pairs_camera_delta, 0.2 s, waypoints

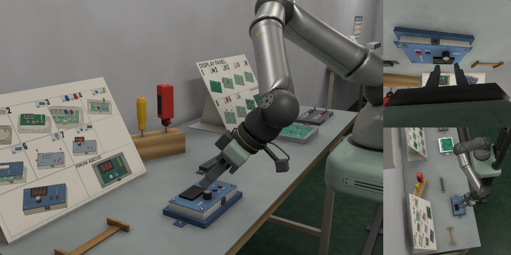R 38 115 817, -61 68 41, -33 26 -91, 32. Base. Camera 422, 0 -96 -28

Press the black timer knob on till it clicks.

position x=+9 y=-31 z=-15 rotation rx=+0.0 ry=+0.1 rz=+0.0 grip=+40
